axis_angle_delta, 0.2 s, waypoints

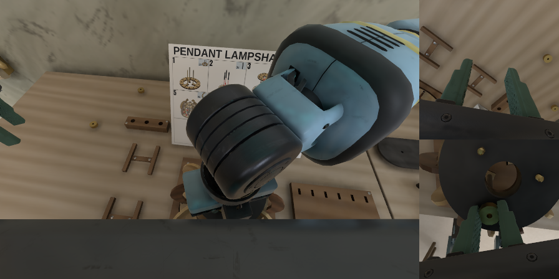R 261 -24 196, 0 0 -100, 24 -97 0, 22. L 389 382 245, -1 0 -100, 94 35 -1, 42. Base. Head 0 57. Camera 178 0 533, 54 0 -84, 0 -100 0

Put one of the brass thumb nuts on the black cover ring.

right position: -0.2 0.0 0.0; rotation: 0.00 0.02 -1.00 28.4; gripper: 0.0
left position: 0.0 0.0 0.0
base: 0.0 0.0 0.0
